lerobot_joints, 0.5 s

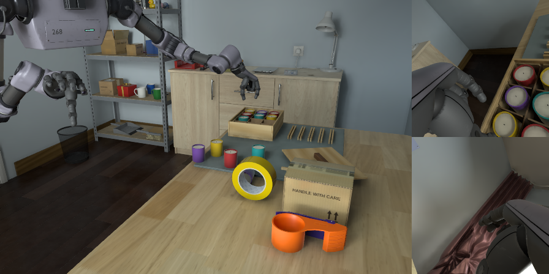R joints -17 9 140 146 36 -149, 475 -245 295, 80 -29 -53, 53 -7 84, 96, tips 15 -12 123, 26 105 124, 5 106 125, -16 106 122, -40 102 103. L joints -12 58 96 19 -75 84, 394 654 136, 0 0 -100, -32 -95 0, 30, tips 14 -15 124, 23 -77 126, 5 -44 71, -11 -41 63, -27 -38 58. Torso joints 459. Base. Camera 1226 -632 496, -61 71 -35, 76 65 -2
{"right_j1.pos": -17.1, "right_j2.pos": 9.0, "right_j3.pos": 140.3, "right_j4.pos": 145.9, "right_j5.pos": 35.9, "right_j6.pos": -149.2, "right_grip.pos": 100, "right_thumb_x.pos": 15.0, "right_thumb_y.pos": -12.0, "right_thumb_z.pos": 123.1, "right_index_x.pos": 25.9, "right_index_y.pos": 105.4, "right_index_z.pos": 124.4, "right_middle_x.pos": 5.0, "right_middle_y.pos": 106.3, "right_middle_z.pos": 125.3, "right_ring_x.pos": -16.1, "right_ring_y.pos": 106.2, "right_ring_z.pos": 121.7, "right_little_x.pos": -39.7, "right_little_y.pos": 102.0, "right_little_z.pos": 103.2, "left_j1.pos": -11.8, "left_j2.pos": 57.5, "left_j3.pos": 96.2, "left_j4.pos": 19.3, "left_j5.pos": -75.1, "left_j6.pos": 84.3, "left_grip.pos": 32, "left_thumb_x.pos": 14.5, "left_thumb_y.pos": -15.1, "left_thumb_z.pos": 124.0, "left_index_x.pos": 23.2, "left_index_y.pos": -76.9, "left_index_z.pos": 125.6, "left_middle_x.pos": 5.0, "left_middle_y.pos": -44.2, "left_middle_z.pos": 71.1, "left_ring_x.pos": -11.5, "left_ring_y.pos": -41.3, "left_ring_z.pos": 62.9, "left_little_x.pos": -27.1, "left_little_y.pos": -37.8, "left_little_z.pos": 57.7, "t1.pos": 459.3, "forward.pos": 0.0, "left.pos": 0.0, "turn_left.pos": 0.0}

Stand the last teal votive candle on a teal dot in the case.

{"right_j1.pos": -16.6, "right_j2.pos": 10.3, "right_j3.pos": 140.3, "right_j4.pos": 145.9, "right_j5.pos": 36.6, "right_j6.pos": -148.4, "right_grip.pos": 100, "right_thumb_x.pos": 15.0, "right_thumb_y.pos": -12.0, "right_thumb_z.pos": 123.1, "right_index_x.pos": 25.9, "right_index_y.pos": 105.4, "right_index_z.pos": 124.4, "right_middle_x.pos": 5.0, "right_middle_y.pos": 106.3, "right_middle_z.pos": 125.3, "right_ring_x.pos": -16.1, "right_ring_y.pos": 106.2, "right_ring_z.pos": 121.8, "right_little_x.pos": -39.7, "right_little_y.pos": 102.0, "right_little_z.pos": 103.2, "left_j1.pos": -10.8, "left_j2.pos": 56.3, "left_j3.pos": 96.2, "left_j4.pos": 18.6, "left_j5.pos": -75.7, "left_j6.pos": 83.6, "left_grip.pos": 31, "left_thumb_x.pos": 14.1, "left_thumb_y.pos": -14.5, "left_thumb_z.pos": 124.0, "left_index_x.pos": 23.2, "left_index_y.pos": -76.5, "left_index_z.pos": 125.6, "left_middle_x.pos": 5.0, "left_middle_y.pos": -43.2, "left_middle_z.pos": 74.1, "left_ring_x.pos": -11.5, "left_ring_y.pos": -40.3, "left_ring_z.pos": 65.9, "left_little_x.pos": -27.1, "left_little_y.pos": -37.8, "left_little_z.pos": 59.7, "t1.pos": 459.3, "forward.pos": 12.1, "left.pos": -18.5, "turn_left.pos": 0.7}
